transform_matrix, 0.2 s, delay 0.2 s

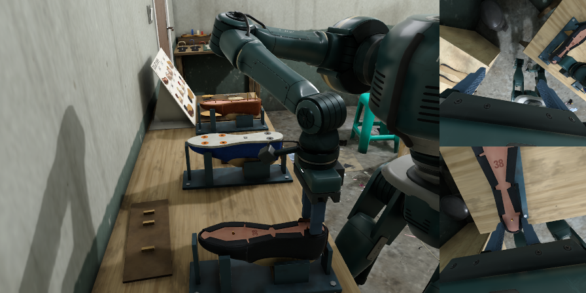R 344 9 136, 0 0 -100, -37 -93 0, 37. L 324 262 404, 0 0 -100, 0 -100 0, 110. Base. Camera 712 411 541, -38 -82 -43, -90 44 -5
right matrix: 0.929 -0.369 0.001 0.344 -0.369 -0.929 -0.003 0.009 0.002 0.002 -1.000 0.136; gripper: 0.037
left matrix: 1.000 0.000 -0.001 0.324 0.000 -1.000 -0.001 0.262 -0.001 0.001 -1.000 0.404; gripper: 0.110
base: 0.000 0.000 0.000

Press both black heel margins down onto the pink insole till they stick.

right matrix: 0.929 -0.371 0.002 0.345 -0.371 -0.929 -0.003 0.007 0.002 0.002 -1.000 0.130; gripper: 0.025
left matrix: 1.000 0.000 0.000 0.324 0.000 -1.000 -0.001 0.262 0.000 0.001 -1.000 0.404
